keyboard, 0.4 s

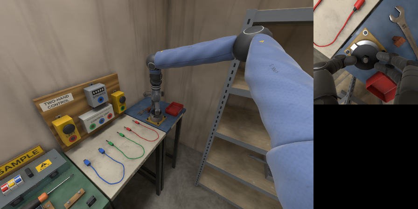R -4 509 728, 1 100 0, -12 0 99, 45, tips 0 -34 159, 15 35 162, -15 33 162. Base. Head -13 31. Camera 582, 0 53 85, 100 0 0

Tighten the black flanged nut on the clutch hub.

> q41 x1 index 0 -3 -2 middle 0 -2 -2
